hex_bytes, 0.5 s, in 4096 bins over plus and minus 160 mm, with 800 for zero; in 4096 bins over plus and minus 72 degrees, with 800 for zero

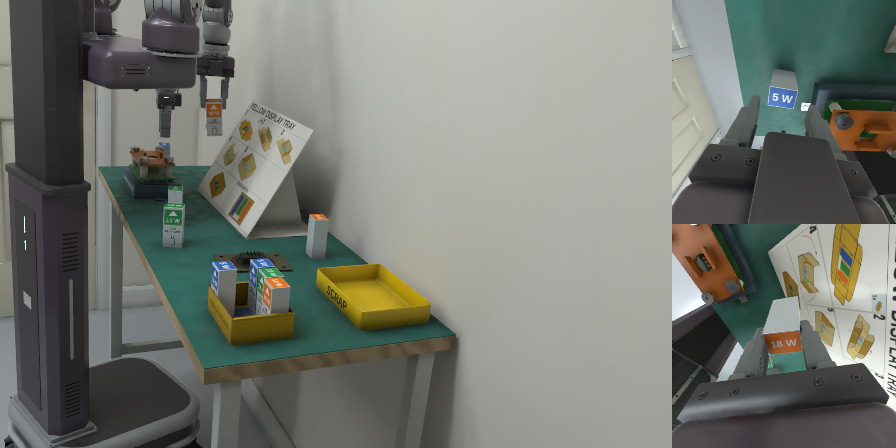R -294 297 1841, 0 100 -1, 97 0 25, 42. L -473 433 2079, 0 100 0, 28 0 -96, 61. Base. Camera 1367, 3 31 95, 99 -10 0

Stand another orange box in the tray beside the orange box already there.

80080080080080080093A80A7DAA3A7FC8067F571C800800800
